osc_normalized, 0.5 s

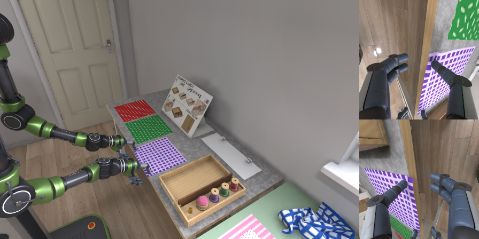R 485 -107 -3, 52 0 -86, -85 1 -52, 46, tips 0 -33 145, 12 30 147, -12 30 146. L 486 100 -3, 52 0 -86, 86 -1 52, 47, tips 0 34 146, 12 -30 147, -12 -30 147. Base. Camera 275 -824 837, 42 72 -56, 86 -51 0

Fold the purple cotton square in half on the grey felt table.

[-0.017, 0.004, -0.003, 0.000, 0.000, 0.000, 0.52, 0.000, 0.014, 0.003, 0.000, 0.000, 0.000, 0.000, 0.000, 0.000, -0.012, 0.003, 0.003, 0.000, 0.000, 0.000, 0.52, 0.000, -0.018, -0.003, 0.000, 0.000, 0.000, 0.000, 0.000, 0.000, 0.000, 0.000, 0.000]
